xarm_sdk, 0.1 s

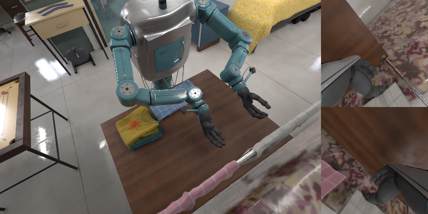R 730 -122 841, 99 -1 17, 17 0 -99, 36, tips 15 21 124, 21 72 125, 4 72 125. L 731 126 845, 98 -1 17, -17 0 98, 36, tips 15 -21 124, 21 -72 126, 4 -73 125. Base. Camera 843 -391 1430, -55 21 -81, 51 85 -12
right.set_servo_cartesian([730.1, -122.2, 840.9, -80.5, 0.2, -90.4])
right.set_gripper_position(320)
right.move_thumb(15.1, 21.1, 124.3)
right.move_index(20.9, 72.2, 125.3)
right.move_middle(4.4, 72.1, 124.9)
left.set_servo_cartesian([731.3, 126.4, 845.1, 80.1, -0.2, 89.7])
left.set_gripper_position(321)
left.move_thumb(15.3, -21.1, 124.3)
left.move_index(20.8, -72.2, 125.7)
left.move_middle(4.1, -72.7, 125.2)
base.move(0.0, 0.0, 0.0)

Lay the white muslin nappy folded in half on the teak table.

right.set_servo_cartesian([741.8, -121.5, 839.5, -75.0, 0.6, -90.4])
right.set_gripper_position(322)
right.move_thumb(15.1, 20.8, 124.3)
right.move_index(20.9, 72.7, 125.4)
right.move_middle(4.4, 72.1, 125.9)
left.set_servo_cartesian([741.9, 128.1, 846.5, 75.0, 0.0, 89.8])
left.set_gripper_position(319)
left.move_thumb(15.2, -20.6, 124.3)
left.move_index(20.9, -72.1, 125.7)
left.move_middle(4.1, -71.6, 125.2)
